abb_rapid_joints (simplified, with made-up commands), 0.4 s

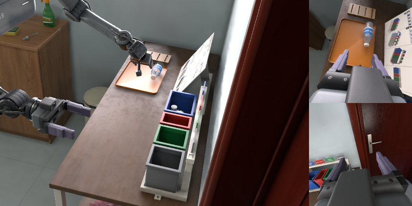R joints -33 19 -12 135 21 -12 6, 438 -246 1168, 100 0 -4, 0 -100 0, 94. L joints -1 43 -18 93 -6 -93 117, 397 537 938, -3 69 -72, 100 4 0, 71. Torso joints 601. Base. Camera 800 -904 1797, -18 79 -59, 96 28 9
T_ROB_R: MoveAbsJ [-33.5,19.3,-12.3,134.5,20.9,-12.1,5.7], v10, fine, tool0;
T_ROB_R: g_MoveTo 94.0;
T_ROB_L: MoveAbsJ [-1.3,43.1,-17.9,92.6,-6.3,-93.4,116.8], v10, fine, tool0;
T_ROB_L: g_MoveTo 71.2;
Set_torso [601.4];
Set_base [0.0,0.0,0.0];

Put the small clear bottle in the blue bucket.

T_ROB_L: MoveAbsJ [6.6,43.8,-21.7,72.9,-5.8,-78.8,113.8], v300, fine, tool0;
Set_base [0.1,0.0,0.0];
